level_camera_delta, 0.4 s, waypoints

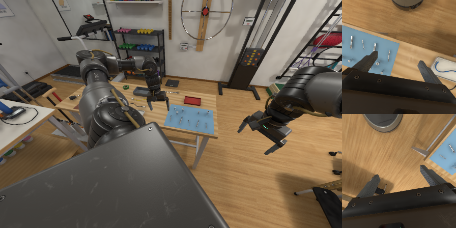R 344 419 252, 0 100 0, -53 0 85, 110. L -75 525 557, 14 99 -9, -97 15 17, 110. Camera 681, 0 72 69, 100 0 0

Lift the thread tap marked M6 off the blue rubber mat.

R500500499 L541515503501497507500
